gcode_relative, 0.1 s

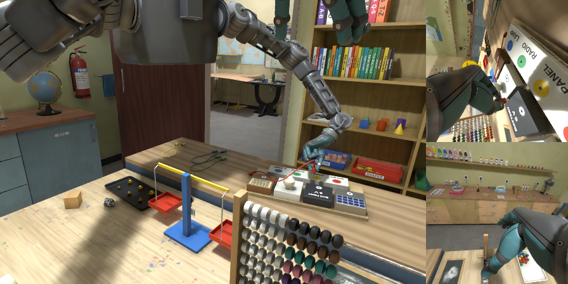R 616 -205 565, 10 44 -89, 98 -19 2, 96, tips 15 -12 123, 21 106 124, 4 106 125, -13 107 122. L 372 384 111, 43 -56 -71, 82 57 5, 1, tips 16 -35 124, 16 -57 126, 6 -46 63, -10 -43 56. Base. Camera 801 -549 539, -69 64 -33, 68 74 2

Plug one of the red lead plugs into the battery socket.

T2 G91 G1 X8.5 Y-1.2 Z-5.9 A-2.0 B-0.4 C0.8 S0.0
